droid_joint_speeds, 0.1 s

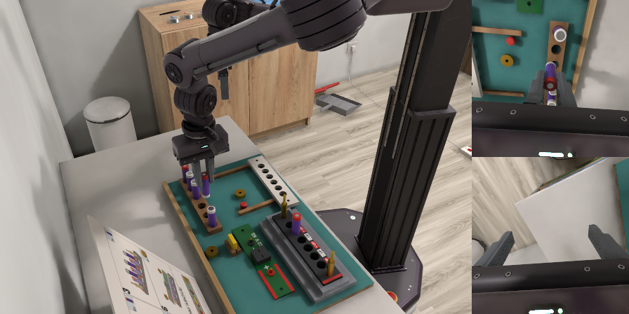R joints -2 -9 -2 106 -35 -107 35, 424 -134 160, 0 0 -100, 0 100 0, 110. L joints 79 38 -110 81 -61 -5 63, 499 221 117, 0 0 -100, 94 33 0, 17. Torso joints 875. Base. Camera 487 922 717, -7 -79 -61, -99 11 -3

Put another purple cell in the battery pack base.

[0.00, 0.00, 0.01, 0.00, 0.00, 0.00, -0.01, 0.00, 0.08, 0.79, -0.01, 0.86, -0.05, -0.24, -0.01, 1.00, 0.000, 0.000, 0.000, 0.00]
